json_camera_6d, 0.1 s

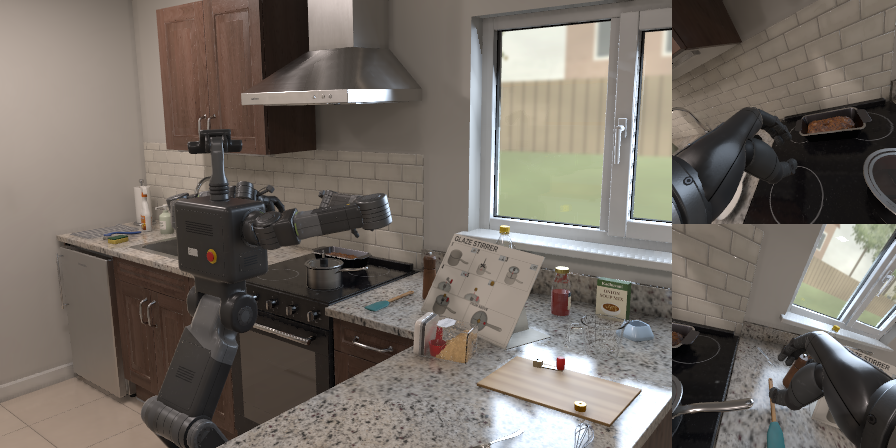R 102 24 2316, 19 78 60, 83 -45 32, 44, tips 15 17 125, 24 76 126, 6 77 126, -10 40 66, -21 39 59. L -230 -23 2602, 43 81 39, -27 53 -80, 29, tips 15 -24 124, 24 -68 126, 7 -69 125, -10 -40 66, -21 -39 59. Base. Camera 744, -3 -98 -19
{"right": {"position": [0.102, 0.024, 2.316], "rotation": [-0.517, -0.436, 0.737, 0.834, -0.451, 0.318], "gripper": 0.044, "thumb": [0.015, 0.017, 0.125], "index": [0.024, 0.076, 0.126], "middle": [0.006, 0.077, 0.126], "ring": [-0.010, 0.040, 0.066], "little": [-0.021, 0.039, 0.059]}, "left": {"position": [-0.230, -0.023, 2.602], "rotation": [0.858, -0.243, -0.452, -0.273, 0.530, -0.803], "gripper": 0.029, "thumb": [0.015, -0.024, 0.124], "index": [0.024, -0.068, 0.126], "middle": [0.007, -0.069, 0.125], "ring": [-0.010, -0.040, 0.066], "little": [-0.021, -0.039, 0.059]}, "base": [0.000, 0.000, 0.000]}

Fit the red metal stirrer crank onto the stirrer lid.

{"right": {"position": [0.099, 0.023, 2.318], "rotation": [-0.517, -0.434, 0.738, 0.834, -0.452, 0.318], "gripper": 0.044, "thumb": [0.015, 0.017, 0.125], "index": [0.024, 0.076, 0.126], "middle": [0.006, 0.077, 0.126], "ring": [-0.010, 0.040, 0.066], "little": [-0.021, 0.040, 0.059]}, "left": {"position": [-0.233, -0.023, 2.604], "rotation": [0.858, -0.245, -0.452, -0.272, 0.529, -0.804], "gripper": 0.029, "thumb": [0.015, -0.024, 0.124], "index": [0.024, -0.068, 0.126], "middle": [0.007, -0.069, 0.125], "ring": [-0.010, -0.040, 0.066], "little": [-0.021, -0.040, 0.059]}, "base": [0.000, -0.017, -0.034]}
